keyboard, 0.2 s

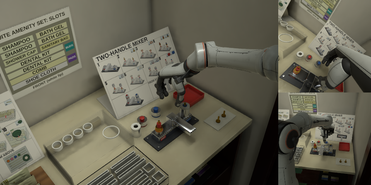R 84 813 932, -1 100 -1, -66 0 75, 55, tips 21 29 177, 34 105 178, 9 105 178, -14 57 94, -30 56 84. Base. Camera 964, -4 64 77, 100 6 0

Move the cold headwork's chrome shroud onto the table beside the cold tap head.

> d40 f1 w14
